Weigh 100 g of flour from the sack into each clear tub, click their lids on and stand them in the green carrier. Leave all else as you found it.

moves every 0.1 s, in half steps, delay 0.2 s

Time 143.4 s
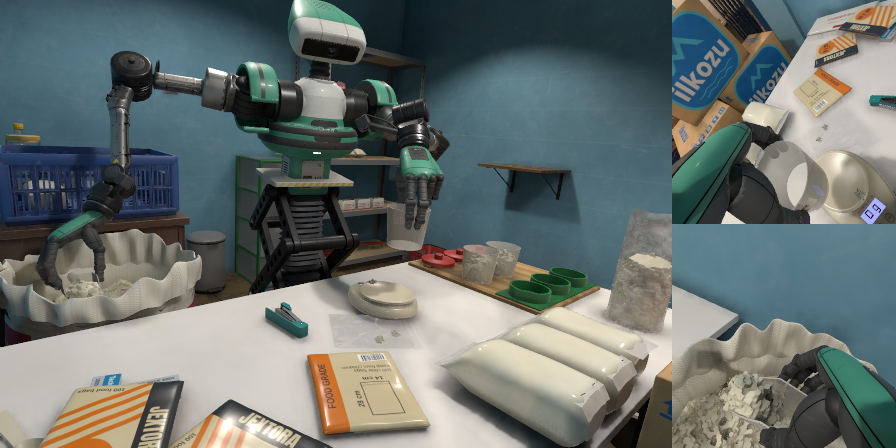C512 R381575429526592471427499432051t516511625i523577626m504577626r487576622l473574609e368472517 L536535434500600501491499600071t516495625i523409625m506409626r490457556l478458551e564503536

L499570496
L500550500
L500524502
hold
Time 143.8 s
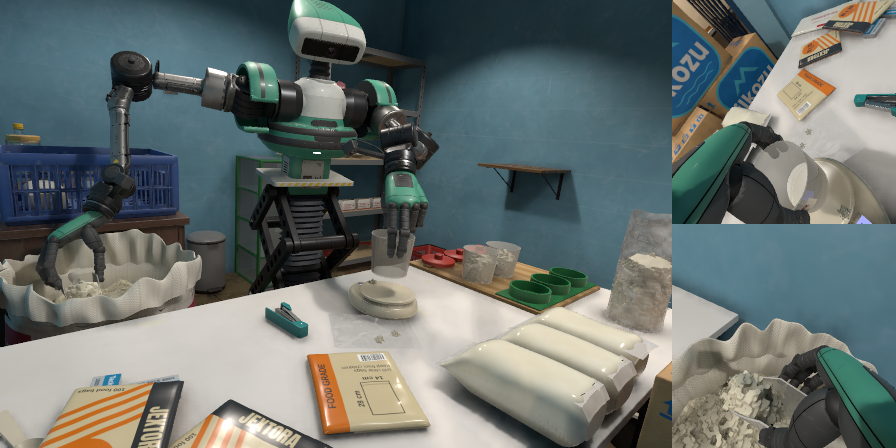C512 R381575429526592471427499432051t518511625i522577626m504576626r488575622l473573609e368472517 L531550430500600500495500600071t516495625i523409625m506409626r490457556l478458551e557506535

hold
hold
hold
R476498530 L500502502
R458498550t502557477l501497500 L500508502t499492500m500505499
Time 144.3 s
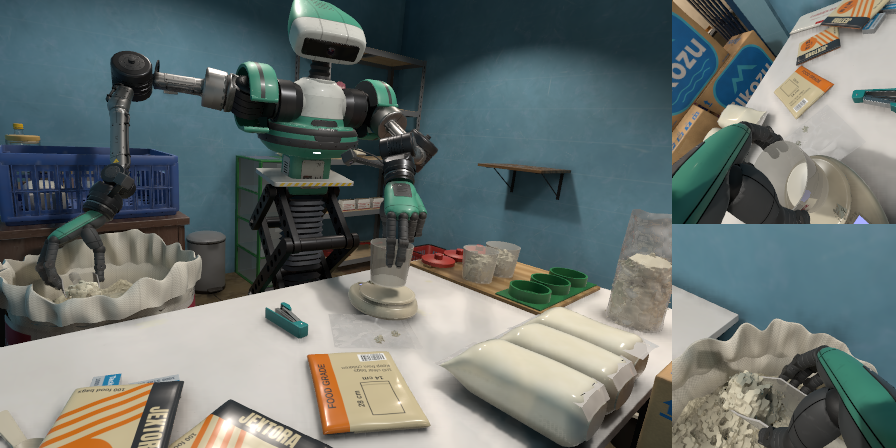C512 R381575429526592471427499432051t518511625i522577626m504576626r488575622l473573609e368472517 L531552430500600500495500600071t516495625i523409625m506409626r490457556l478458551e557507535

R484498520 L501514504
R530496469 L499518504
R538484459500502500500 L500520502
R518466480 L502516500t500494501i500502501m500504500
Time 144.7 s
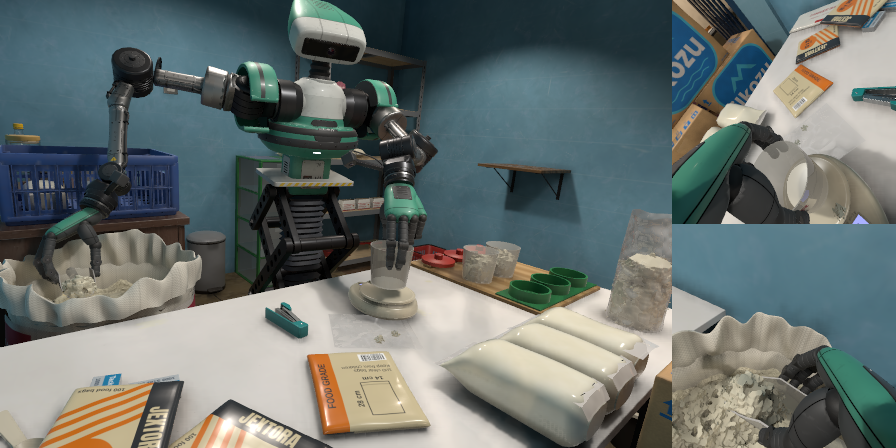C512 R376574434526592470427499432051t518511625i522577626m504576626r488575622l474573609e367469521 L531553431500600500495500600071t515495625i523409625m506409625r490457556l478458551e557508535

R502432500500506500500 Lt500498500i500501500m500501500
R505406505498506498500 L499498504t500501500i500499500m500499500
R516398507498506498500 Lt500501500m500499500
R532408505 Lt500502500i500498500m500498500
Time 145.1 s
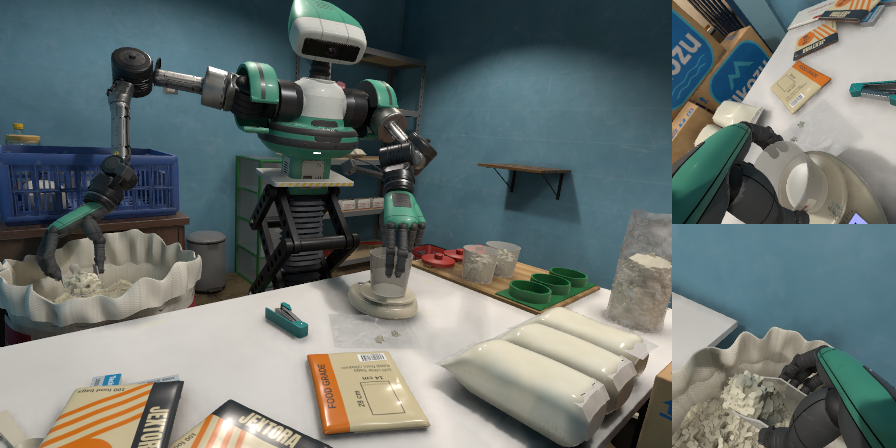C512 R381565429525592470425499434051t518511625i522577626m504576626r488575622l474573609e367466523 L531556431500600500495500600072t515496625i523409626m506408625r490457556l478458551e557509536

R555430507500500498500 Lt500502500i500497500m500498500
R575450506 L502498500t500503500i500497500m500497500
R596470508500496498500 L500486500t500509500i500492500m500492500r500502503l500501503
R610484509500494498500 L500470500t500513498i500489499m500488500r500502506
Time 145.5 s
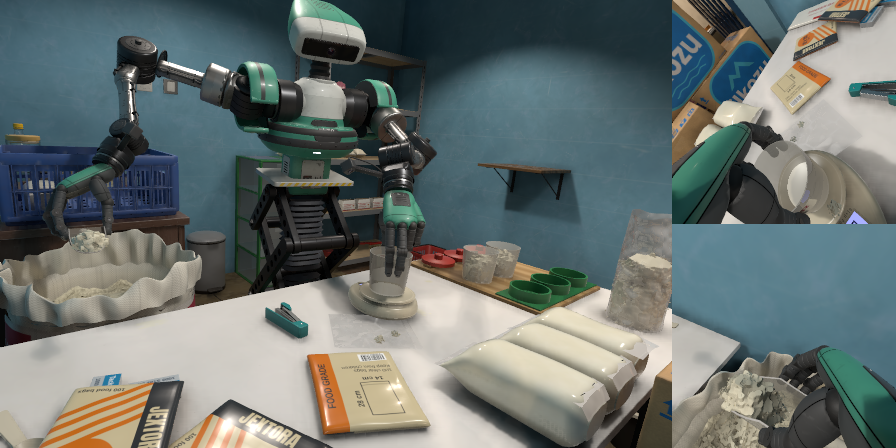C512 R387549430525592469424499435051t518511625i522577626m504576626r488575622l474573609e367460528 L531556431500600500495500600077t515498625i524406625m506406625r490457556l478458551e557509536

R617490510498492498500 L502448502m500491500r500501504l501503504
R617490510498492498500 L509434506500502500500r500500503l501502503
R616490508500492498500 L536440525500510500500r500500502l501501503e550484516
R616490508500492500500 L565458545502518500500r500500502
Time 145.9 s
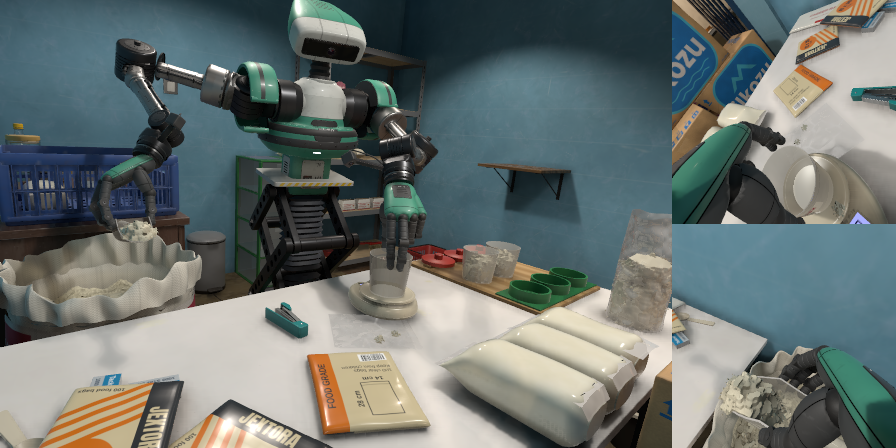C512 R412545432527591469426499432051t518511625i522577626m504576626r488575622l474573609e367465521 L531549431500600500495500600096t515511623i524394624m506394625r490459561l478461555e559506536

R614490506500490500500 L587472561502522500500r500500502l500500502
R611490505500486498500 L594480568502524502500r500500502
R604490500500480498500t501557477i498468490r501493498l499498500 L599482571502526502500r500500502l500500502
R598492497500474498500 L599482571502526502500r500500502
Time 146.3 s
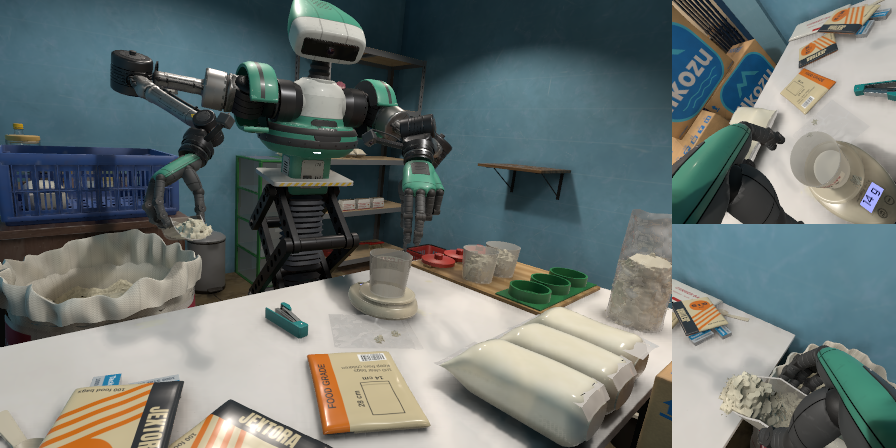C512 R432543434529591470430499429051t518511625i522577626m504576626r488575622l474573609e370472513 L542541439500600500505500600096t515512623i524394624m506394625r490459563l479461558e571506542

R592492492500470498500 L597480569500526502500
R588492489498466498500 L597480569500526502500
R585490486498462498500 L596482567502526500500e550488563
R583490484500460498500 L591484562502524500500e543484556
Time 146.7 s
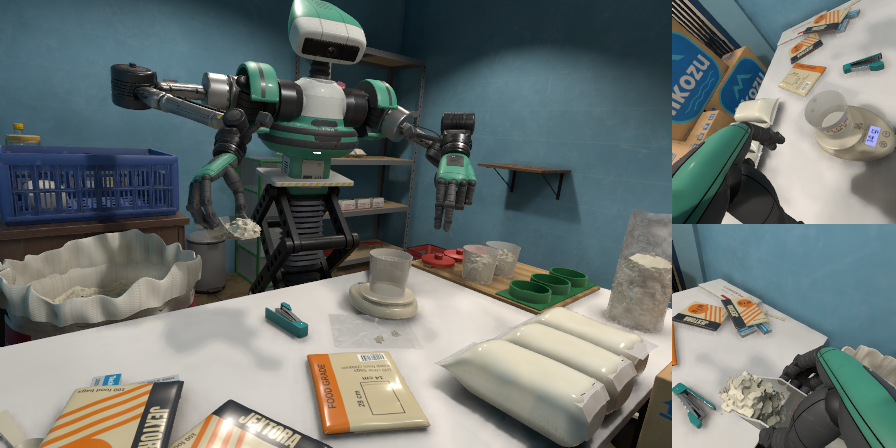C512 R455541433535591476446499416051t517511625i521577626m504576626r488575621l473573609e377482501 L564536455500600499525501597096t515512623i524394624m506394625r490459566l478461560e588507560

R582490482500458500500 L570486548502518502500
R582490482500458500500 L544490532500512502500
R582492482500458498500 L520496516
R582492482500460498500e538518465
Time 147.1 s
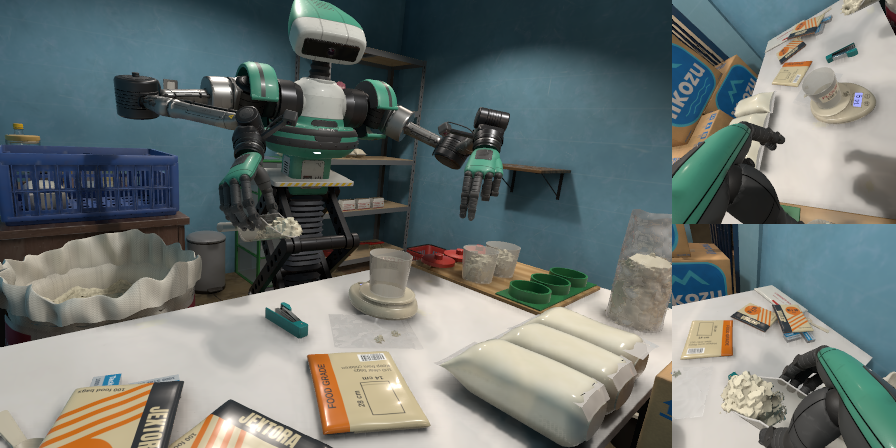C512 R471540431540590486468499405051t517511625i521577626m504576626r488575621l473573609e381486496 L579533466500600500538500592096t515512623i524394624m506394625r490459566l478461560e594505568

R582492482498460498500r500494499l501497500
R582490482498458498500
R582490482500458498500
R581492485500460500500 L500500500
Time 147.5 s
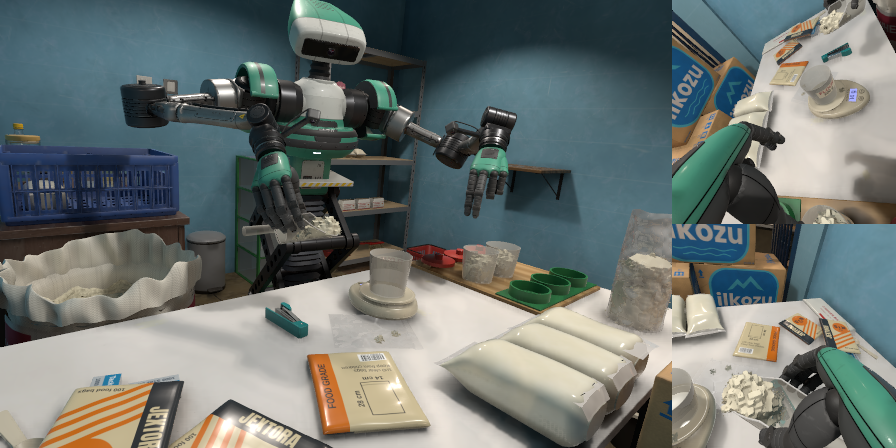C512 R490538428543590499501499400051t517511625i521577626m504576626r488575621l473573609e392492487 L581533468500600500540500591096t515512623i524394624m506394625r490459566l478461560e595505570

R579502487497466505500
R574512490496474511500
R558516494495482513500
R538514496497488513500
